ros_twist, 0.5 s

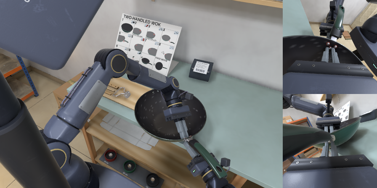R 424 -129 55, 54 84 7, 81 -50 -29, 7. L 445 -103 68, -57 -63 -53, -82 48 31, 8. Base. Camera -70 -199 746, 64 38 -67, 51 -86 0

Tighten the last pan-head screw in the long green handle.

right_twist: {linear: {x: 0.000, y: 0.000, z: 0.000}, angular: {x: 0.00, y: 0.00, z: 0.00}}
right_gripper: {position: 0.004}
left_twist: {linear: {x: 0.004, y: -0.003, z: 0.001}, angular: {x: -0.74, y: -0.99, z: -0.45}}
left_gripper: {position: 0.006}
cmd_vel: {linear: {x: 0.000, y: 0.000}, angular: {z: 0.000}}
